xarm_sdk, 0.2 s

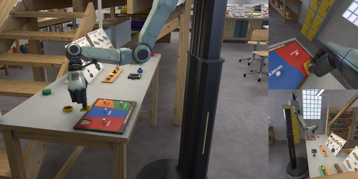R 549 183 93, -12 -3 -99, 4 100 -4, 2, tips 20 41 148, 22 69 150, 8 54 76, -13 52 67. Base. Camera 473 1267 585, -14 -92 -36, -99 15 0
arm.set_servo_cartesian([548.8, 182.7, 92.7, -177.7, -7.0, 177.6])
arm.set_gripper_position(12)
arm.move_thumb(19.8, 40.6, 148.2)
arm.move_index(21.6, 68.5, 150.3)
arm.move_middle(8.1, 54.2, 75.9)
arm.move_ring(-13.5, 52.2, 67.2)
base.move(0.0, 0.0, 0.0)

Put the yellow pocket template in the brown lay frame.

arm.set_servo_cartesian([548.9, 203.1, 66.2, -179.1, -6.7, 181.5])
arm.set_gripper_position(0)
arm.move_thumb(21.2, 49.4, 145.9)
arm.move_index(23.0, 59.8, 147.6)
arm.move_middle(8.1, 54.2, 75.8)
arm.move_ring(-13.5, 52.3, 67.2)
